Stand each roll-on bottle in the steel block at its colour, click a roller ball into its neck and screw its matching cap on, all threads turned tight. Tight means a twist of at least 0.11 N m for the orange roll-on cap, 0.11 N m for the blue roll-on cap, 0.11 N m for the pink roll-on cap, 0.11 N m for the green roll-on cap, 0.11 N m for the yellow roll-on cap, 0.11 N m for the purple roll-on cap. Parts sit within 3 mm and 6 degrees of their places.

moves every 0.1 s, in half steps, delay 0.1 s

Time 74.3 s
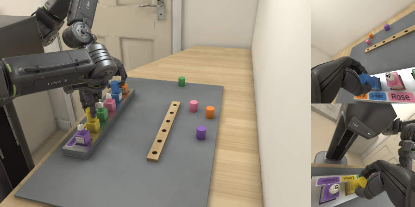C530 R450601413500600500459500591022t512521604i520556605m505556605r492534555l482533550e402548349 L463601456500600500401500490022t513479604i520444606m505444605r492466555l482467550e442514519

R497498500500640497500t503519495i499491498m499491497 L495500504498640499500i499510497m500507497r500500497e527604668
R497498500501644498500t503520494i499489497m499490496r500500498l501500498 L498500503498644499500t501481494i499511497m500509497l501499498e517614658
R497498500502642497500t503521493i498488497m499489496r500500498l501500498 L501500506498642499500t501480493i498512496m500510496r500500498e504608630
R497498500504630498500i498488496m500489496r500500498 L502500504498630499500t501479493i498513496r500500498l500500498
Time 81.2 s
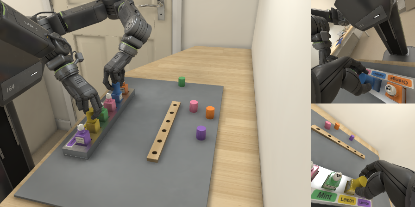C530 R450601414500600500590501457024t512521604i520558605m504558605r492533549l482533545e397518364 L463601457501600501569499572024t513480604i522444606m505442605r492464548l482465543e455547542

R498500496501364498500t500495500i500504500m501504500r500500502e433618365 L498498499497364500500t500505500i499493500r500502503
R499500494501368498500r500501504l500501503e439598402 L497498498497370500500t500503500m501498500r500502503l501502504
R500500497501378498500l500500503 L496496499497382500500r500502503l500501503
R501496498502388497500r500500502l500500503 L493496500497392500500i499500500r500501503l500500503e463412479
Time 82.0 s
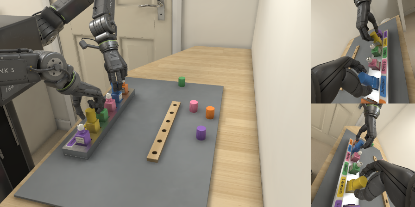C530 R450601413499600498557502582034t512516604i520563605m505563605r492534554l482533549e389545342 L461602457499600502440497580035t513484604i520437606m506437605r492467554l482467549e446529544

R499498502504358501500e577554527 L502494497498358496500e523452380
R498496503504354501500 L500496497500356497500e494416340
R497496505504358501500t500502500i499499500m500498500e593510560 L497498498501360496500t500498500i500503500m500503500e461394322
R497498505504396501500t500504500i499496500m500495500 L499498502501396496500t500495500i500506500m500505500e455416359
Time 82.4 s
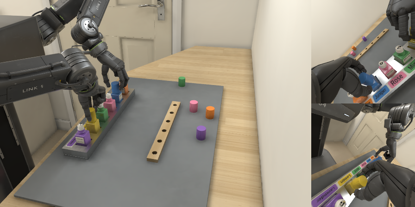C530 R450601413500600499479501598034t512516604i520563605m505563605r492534555l482533550e402552348 L462602456498600500401498511034t513484604i520437606m506437605r492466555l482468550e446518522

R498498503t500504500 L499496502i500506500m500505500
Rt500504500i500496500m500495500 Lt500496500i500506500m500506500
R498498503498496499500t500503500i500496500m500495500 Lt500496500i500506500m500506500
Rt500503500i500496500m500495500 Li500507499m500501499
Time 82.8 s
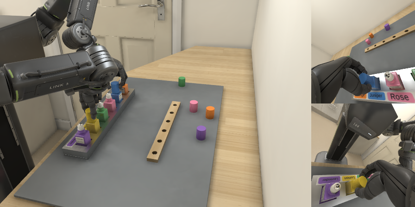C530 R450601413499600501447499585024t512520604i520558605m505557605r492534555l482533550e407551351 L462601457500600500403500476023t513480604i520444606m506443606r492466555l482468550e442512512

Rt500499500i500496500m500499500 Lt500496499i500503499m500502499
Rt500502500i500499500m500498499 Lt501486496i499506497m499506497r500500498l500500498
Rt501512497i500496499m500494498r500500499l500500499 Lt502479493i498509496m499510496
Rt502521494i499493498m500491496r500500497l501500498 Lt501484495i498508497m499508497r500500497l501500498
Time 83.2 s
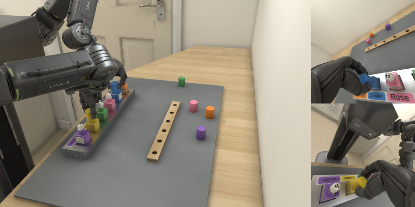C530 R450601413500600500447500585023t512520605i520556605m505555605r492534555l482533550e407551351 L462601457500600500403500476021t513478604i520446605m505444605r492466554l482468549e442512512

Rt502521493i499492497m500490496 Li499508498m500509497l501500498
Rt502520494i499490497m499489496r500500498l501500498 Lt501485496r500500498
R499500502500518500500t502520494r500500498l500500498e490496493 L499498502500516500500r500500498l500500498
R500500500498560499500t502521493r499500498l500500498 L499500502500560500500
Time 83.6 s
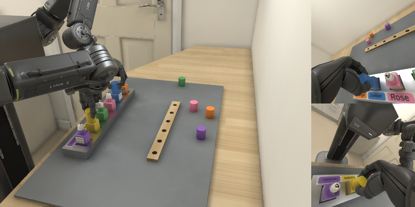C530 R450601413500600500448500585019t513522604i520555605m505554605r492534552l483533547e406551351 L462601456500600500403500477020t513478604i520447605m505445605r492466552l483468547e442512512

R498500499498602499500i498490497m500489496r499500498l500500498e432478458 L498500503500602500500r500500498l500500498e520544614
R497500500498630499500t503523492i498489497m500488495r500500498 L496500502500630500500t500483495i498509497r500500498e531584658
R497500500501640498500r500501498l500501498 L498500503500640500500t501480494i498510497m500510497l500499498e527610668
R497500500501642498500r500501498 L499500504498642499500t501478493i498511497m500511496r499499498e515616654
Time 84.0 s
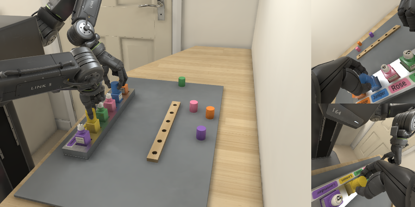C530 R450601413500600498501502600019t512523604i521555605m505554605r492534550l482533545e394546344 L462601456499600501405499532020t514478604i520447605m505445605r492467549l482467545e446522533

R496500499503638500500 L499500504498638499500t501477492i498512496
R496500499504628498500e460406523 L500500503498628499500m499512495l500499499e497572578
R493500500503618500500e482438522 L502500501496620499500r500499499e508580552
R494500501501620498500e510484514 L503500500496620499500e523600533
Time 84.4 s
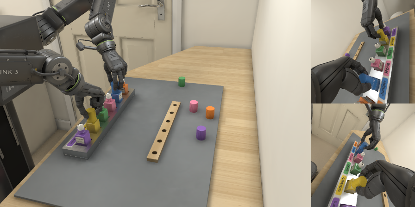C530 R450601413499600499572501570019t512523604i521555605m505554605r492534548l482534544e386532346 L462602457500600502455498589019t514478604i520447605m505445605r491466548l482466543e446536549

R497500500500630497500 L503500500496630502500
R500500500500640497500 L500500500496638502500
R500500500501644496500e583456580 L498500499498644503500
R499500502498644496500e586422621 L497500498498646503500e552540419
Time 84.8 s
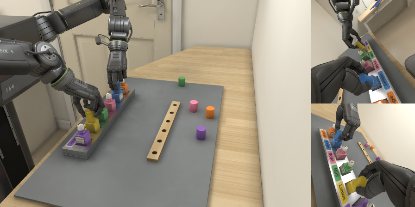C530 R450601413498600500600502503019t512523604i521555605m505554605r492534548l482534544e394529352 L463602457501600502527498596019t514478604i520447605m505445605r492465547l482466543e453551548

R498500503497644498500t503521493m500488495r500501499e573392665 L497500498498648503500t500479493i498511497m500511496r500499500l500499500e550512401
R497498500495616497500t502510498i499495499m500494498e548404655 L497498498498618503500t500490497i499505498m500505498e536494410
R497498500497572498500t501500500i500501500m500500501r500499500 L496498499498572503500t500501500i501500500m500501500r500501500l500501500
R498498499497502498500t500499500m500501500r500499501e496478527 L496498499499502502500i500499500m500499500r500501500l500501500
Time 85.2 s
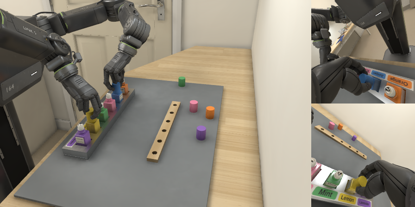C530 R450601414500600501573501432021t512522604i521556605m505555606r492535548l482534544e403515374 L463602457500600500588500548021t514479604i520446605m505445605r492465547l482465543e459551534

R497500498500436500500t500499500i500502500m500502500e469508454 L497498498500434500500t500501500i500499500m500498500
R496500499500388500500t500499500i500502500m500502499e452556384 L497498500500388500500t500501500i500498500m500498500
R497500500500366500500t500497500i500503500m500503500e439592350 L497498500500366500500t500503500i500497500m500497500
R498500499500360500500t500495500i500505500m500507500r500500503l500500502e431612354 L497498500499360502500t499505500i500493500m500494500r500500503l500500501e449448569
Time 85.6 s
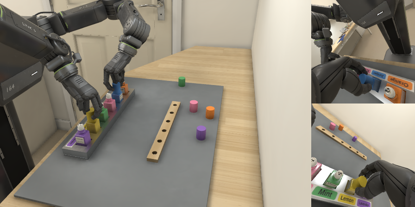C530 R450602414499600500593501464025t512520604i521558605m505557605r492534548l482534544e397520361 L463602457501600501563499578025t514480604i520444605m505442605r492465547l481466543e454548544

R500500497501362498500i499504500m500505500l500499503e434608381 L497498498497362500500t499503500r500501503l501501504
R498498496501368498500e443588414 L496496499497370500500i500496500m500497500r500501506l500500503
R501498496502378497500m501501500r500500502l500499504 L493496500497380500500l500500502e461414493
R503496500503384495500e484582457 L493496500497386500500l500500501e484456489
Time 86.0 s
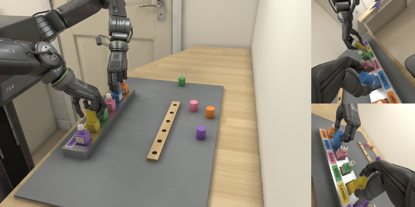C530 R449602413498600499592503540034t512516604i520563605m505563606r492534551l482533547e387535345 L463602457501600502489498599034t513484604i520438605m505437606r492467552l482466546e446534549

R504496501504380498500r500500502l500501502e510596468 L496498499497380500500r500500502l500500502e511498481
R504498501503370500500r500500502l501500501 L501498498497368498500
R503498500503360500500t501500500 L504496498498358496500l501501503
R499498502506358499500t501502500i500498500m500498500r500500502e572554526 L502494497498358496500t500499500i500502500m501502500e524446382
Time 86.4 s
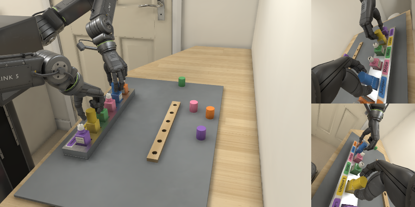C530 R450602413499600498544503590034t512516604i520563605m506563606r492534554l482533550e391550342 L462602457498600502428498569034t513484604i520438606m505437606r492467555l481466548e448532543

R498496503506392499500t500505500i500495500m500494500 L500494497498392496500t500495500i500506500m501505500e511444393
R497498505506438499500t500505500i500495500 Lm500505500
Rt500505500i500495500m500494500 Lt500496500i500506500m500506500
Rt500504500i500495500m500494500 Lt500496500i500506500m500506500
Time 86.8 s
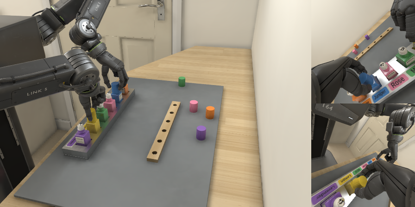C530 R450602413500600500489500599025t513520604i520558605m506558606r492534555l482532550e398554345 L462602456499600500402500520025t513480604i520443606m505442606r492467555l482467550e449525530

Rt500502500i500494500m500496500 Li500502500m500506500
Rt500501500i500498500m500498499 Lt500494499i499504499m500503499
Rt501510498i499497499m500495498r500500499 Lt501484495i498507497m499506496r500499498l500500498
Rt502519494i499493497m499492496r500500498l500500498 Lt502476492i498511496m499510495r500500497
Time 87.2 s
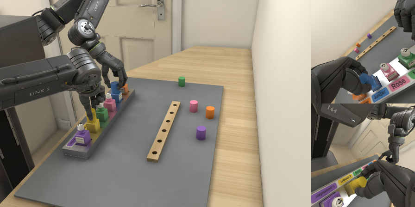C530 R450602413500600500487500599022t512520605i520555606m506555606r492534555l482532550e399554345 L462602457500600500402500518022t513479605i520446606m506444606r492467555l482467550e449525529

R498498499498506499500t503526491i498489496m499488495r500500497 L499500502500506500500i498511496l501500498
R497498500498520499500t502524491l501500498 L499500502500520500500t502477492i498513496m500512495r500500498l501500498
R497498500500534500500i498488496m500487495r500500498l501500498 L499500502500534500500r500500498
R497498500500542500500t502523492r500500498 L499498502500542497500r500500498l500500498
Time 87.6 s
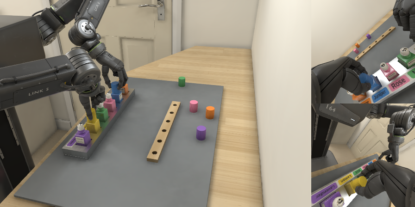C530 R450602413500600500493500600019t513523604i520555605m505555605r492534552l483532548e397553344 L462602457499600500403499524020t513477604i520446605m505445605r492466552l483467547e449526532

R497498500500546500500r500500498l500500498 L499500502500546497500e492516543
R497498500500546500500 L499500502498546499500m500511496r500500498l500500498
R497498500500548500500r500500498l500500498 L499498502500548500500
R499498502500548500500e476478493 L499498502500548500500
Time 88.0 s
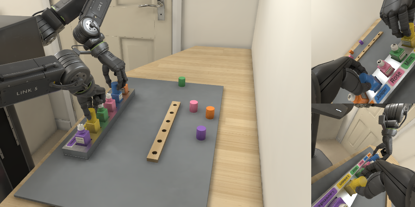C530 R450602413500600500520500598019t512523604i520555605m506555606r492534550l483532545e392552342 L462602457500600500413500549020t514477604i520446605m505445605r492467550l482467545e448529539

R497498500500548500500 L499500502500548500500t501478492r499499499l500499499
R497498500500546500500r499501498l500501499 L499500502500546500500
R497498500500546500500 L499500502500546500500e496526534
R497498500500546500500 L499500502500546500500
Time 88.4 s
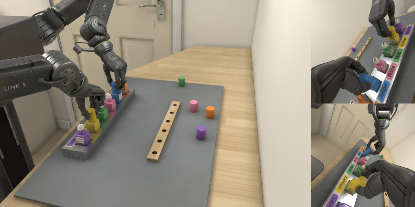C530 R450602413500600500546500589019t512523604i520555605m506555606r492534548l482533544e388548341 L462602457500600500429500571020t514477604i520446605m506445605r491466548l482466544e446532545

R498498499500548500500 L499500502500548500500t500478492r500499499l500499499
R497500500500548500500 L497500500500548500500
R497500500500548500500e495474507 L497500500500548500500
R497498500500548500500 L499500502498548499500
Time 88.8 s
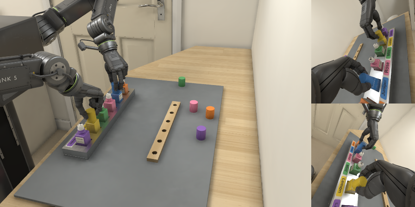C530 R450602413500600500568500573019t512523604i520555605m506555606r491534548l482533544e386544341 L462602457500600501451499587019t513477604i520446605m506445605r492465548l482465543e446535549

R497498500500548500500 L499500502498548499500
R497500500500548500500 L499500502498548499500
R497500500500546500500 L500500500500546500500r500499499
R497500500500546500500e512482514 L500500500500546500500
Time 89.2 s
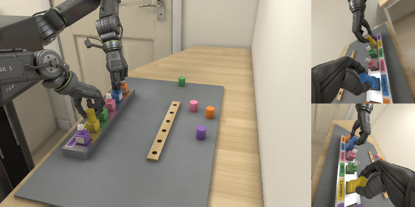C530 R450602413500600500586500552019t512523604i520555605m506555606r491534548l482533544e386541342 L462602457500600500477500597019t513477604i520446605m506445605r492465547l482465543e446539551

R499500502500548500500t504523491r500501499l500501499 L497498500500548500500
R497498500498548499500 L497500500500548500500
R497498500500548500500 L497500500500548500500
R497498500500548500500t506523492m499486494r500501500l500501500 L499500502500548500500
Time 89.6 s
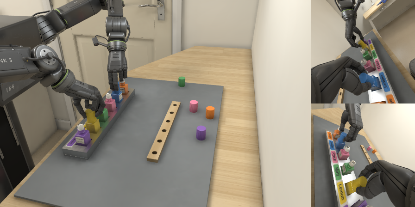C530 R450602413500600500596500527019t510523604i521554605m506555606r491535547l482534543e389538345 L463602457500600500504500600019t515477604i520445606m505445605r492464547l482465543e449544550

R497498500500544500500 L497498500498546499500
R497498500500536500500 L497500500498536499500
R497498500500526500500t508524492m498486494 L497500500500526500500t496478492
R497498500500520500500e514486515 L497500500500520500500
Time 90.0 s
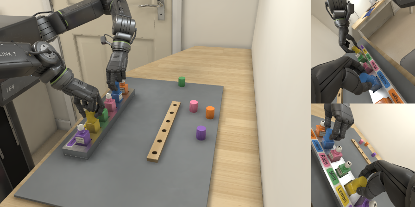C530 R450602413500600500600500504019t509523604i521554605m506555606r492536547l482535543e393537347 L463602457500600500527500596019t517477604i519445606m505446605r492464547l482465543e451548549

R497498500499516502500 L497498500500518500500
R497498500499516502500t510523492i497488496 L497500500500516500500t494478492
R497498500500516500500 L497500500500516500500
R497498500500496500500 L497498500500496500500
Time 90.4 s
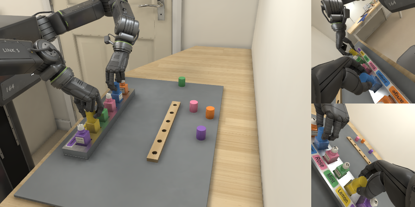C530 R450602413500600500600500494019t509523604i520555605m505554606r492536547l482535543e395535349 L463602457500600500536500593019t517477604i519445606m505446605r492464547l482465543e452549548

Rt511524491m500487494 Lt493478492i499513496m500509496
hold
hold
Lt493478492m500510496
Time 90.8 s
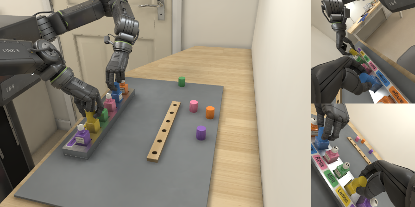C530 R450602413500600500600500497019t511523604i520555605m505554605r492536547l482535543e394535348 L463602457500600500533500594019t516477604i520445606m505446605r492464547l482465543e452549548

R497498500500506500500
R497498500498516499500
R496498502498526499500
R496498502498534499500e525482527
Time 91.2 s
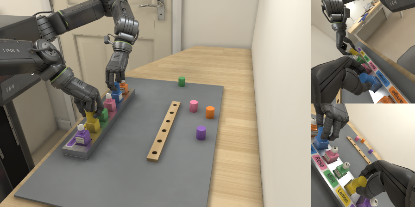C530 R450602413500600500600500493019t511523604i520555605m505554605r492536547l482535543e395535350 L463602457500600500533500594019t515477604i520446606m505446605r492464547l482465543e452549548

R497498500500536500500e523470533
R497498500500538500500e522458542 Lt492478492
R497498500500532500500e517456541
R497498500500522500500
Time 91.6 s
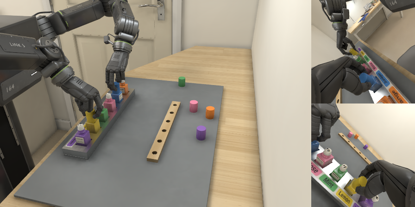C530 R450602413500600500596500471019t512523604i520555605m505555606r492536547l482535543e399529356 L463602457500600500533500594019t513477604i521446606m505445605r492464547l482465543e452549548

hold
hold
hold
R497498500500500500500 L497498500500500500500
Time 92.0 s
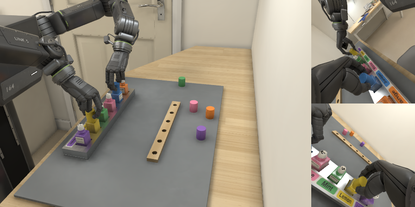C530 R450602414500600500595500467019t512523604i520554605m505555606r492536547l482535543e399527357 L462602457500600500533500594019t512477604i521446606m505445605r492464547l482465543e452549548

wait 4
R498498499500500500500t505512497i499494499m500493498 Lt497489497i499506498m500505498
Rt500499500i500499500m500499500 L498498499501500498500t501500500i500501500m500501500
R497500500500496500500i500501500m500501500 L498498499501496498500t500501500i500499500m500499500
R497498500500494500500t500499500i500502500m500501500 L498498499501494498500t499501500i500499500m500498500
R497488500t501499500i500502500m500502500 L497486500t499501500i500498500m500498500
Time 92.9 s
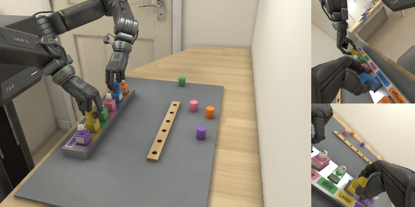C530 R450602414500600500595500470023t511521604i520556605m506557606r492536547l482535543e399528357 L463602457500600500531500595023t513480605i521444606m504444606r492464547l482465543e452549548

R497476498500496500500t501498500i500503500m500502500 L499472502500494500500t499502500i500497500m500497500
R497460498500488500500t501494500i500507500m500507499r500500501l500498502 L507448507500484500500t499507500i499492500m500493500r500500502l500500502
R496448492500474500500m500506499r500498505l501498503 L523432516500468500500t500505500i499494500r500501503l500501503
R492442477501458498500r500499504l501499505 L554444535500452500500m501496500r500502506l501502505e471476531
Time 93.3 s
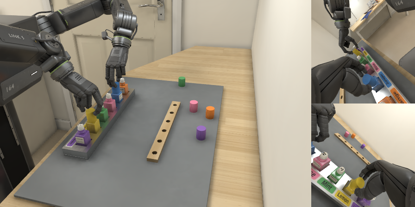C530 R450595413500600500598500479035t513515604i520563606m506564605r492534550l482533545e395526354 L465593458500600500520500598036t512485605i520437606m505437606r492465549l482466545e450546550

R487444459501446498500t500499500i500501500m500501500l500499504 L584470554500438500500r500500504e468486539
R481458436500438500500t500498500i500502500m500502500r500500502l500499502 L609500571500428500500r500500503l500500502e470500540
R477474421500432500500l500500501 L622520580500422500500r500500502l500500502e475508536
R478490416500432500500r500500502l501500502 L630530586501420498500e481510528
